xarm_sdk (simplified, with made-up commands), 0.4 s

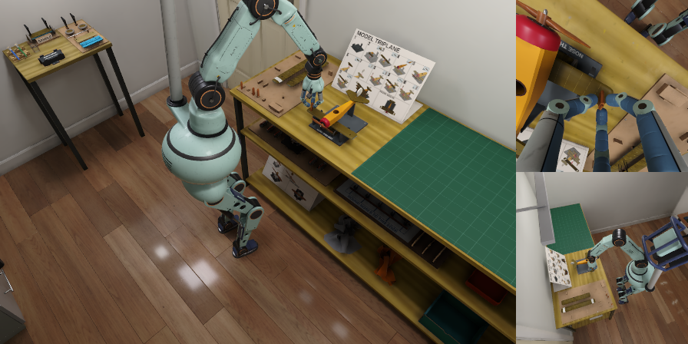R 428 -71 901, 2 1 -100, -23 97 0, 15, tips 0 -16 147, 13 7 146, -14 8 147. Base. Camera -402 -1114 2016, 29 57 -77, 86 -50 -4
arm.set_servo_cartesian([428.4, -71.2, 901.1, 179.9, 1.1, -167.0])
arm.set_gripper_position(92)
arm.move_thumb(0.0, -16.0, 146.7)
arm.move_index(13.3, 7.4, 146.2)
arm.move_middle(-13.9, 7.5, 147.0)
base.move(0.0, 0.0, 0.0)

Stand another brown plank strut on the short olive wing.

arm.set_servo_cartesian([426.9, -68.0, 927.9, 180.0, 1.6, -167.5])
arm.move_thumb(0.0, -15.3, 146.7)
arm.move_index(13.9, 7.6, 146.3)
arm.move_middle(-14.8, 7.9, 146.9)
base.move(0.0, -0.1, 0.0)
